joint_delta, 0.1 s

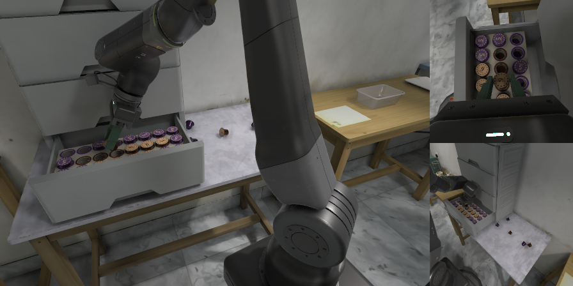R joints -28 30 83 32 53 107, 510 287 161, 5 51 -86, 100 -10 0, 37. Torso joints 324. Base. Camera -117 287 536, 74 -37 -57, -45 -89 -1

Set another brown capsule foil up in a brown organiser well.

R502503502505497493498 B500500500
